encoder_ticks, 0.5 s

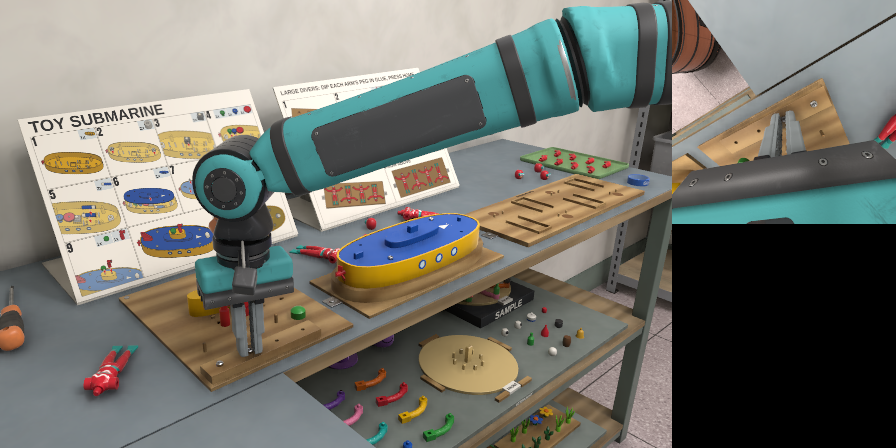R joints -21 12 99 0 69 56, 708 255 26, 0 0 -100, 57 82 0, 8. Base. Camera 255 755 460, 50 -78 -38, -84 -54 -1
1804,2180,3180,2050,2829,2688,8,0,0,2048

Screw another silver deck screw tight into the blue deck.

1803,2176,3168,2050,2844,2689,0,0,0,2048
